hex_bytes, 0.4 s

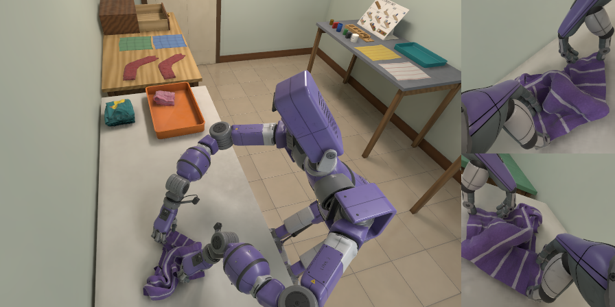R -192 1012 534, 0 100 0, -49 0 -87, 40, tips 15 19 124, 21 74 126, 4 74 125, -13 75 121. L -80 1013 395, 0 100 0, 96 0 28, 42, tips 15 -18 125, 21 -75 125, 4 -75 125, -12 -76 122. Base. Camera 1034, 4 71 70, 100 -5 0

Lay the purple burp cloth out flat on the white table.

80080181C80080080095C8008008008008008008008008008008008007FE80084D800800800907800800800800800800800800800800800800800800800
